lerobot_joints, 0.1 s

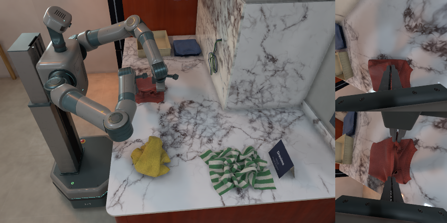R joints 93 47 -85 139 88 -58 97, 433 -46 69, 10 58 -81, 0 -81 -58, 3. L joints 115 -12 -117 74 114 -100 -105, 579 -44 69, 3 54 -84, 0 -84 -54, 4. Torso joints 599. Base. Camera 537 -1257 959, 5 75 -66, 100 -7 -1
{"right_j1.pos": 93.5, "right_j2.pos": 47.0, "right_j3.pos": -84.6, "right_j4.pos": 139.4, "right_j5.pos": 88.4, "right_j6.pos": -58.4, "right_j7.pos": 97.2, "right_grip.pos": 2, "left_j1.pos": 114.6, "left_j2.pos": -12.3, "left_j3.pos": -116.8, "left_j4.pos": 73.9, "left_j5.pos": 113.7, "left_j6.pos": -100.0, "left_j7.pos": -105.4, "left_grip.pos": 3, "t1.pos": 598.7, "forward.pos": 0.0, "left.pos": 0.0, "turn_left.pos": 0.0}

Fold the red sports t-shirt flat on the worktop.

{"right_j1.pos": 87.5, "right_j2.pos": 51.7, "right_j3.pos": -85.7, "right_j4.pos": 140.4, "right_j5.pos": 84.0, "right_j6.pos": -53.2, "right_j7.pos": 93.0, "right_grip.pos": 0, "left_j1.pos": 111.7, "left_j2.pos": -16.1, "left_j3.pos": -119.2, "left_j4.pos": 70.7, "left_j5.pos": 112.4, "left_j6.pos": -100.6, "left_j7.pos": -105.4, "left_grip.pos": 0, "t1.pos": 598.0, "forward.pos": 0.0, "left.pos": -0.1, "turn_left.pos": 0.0}
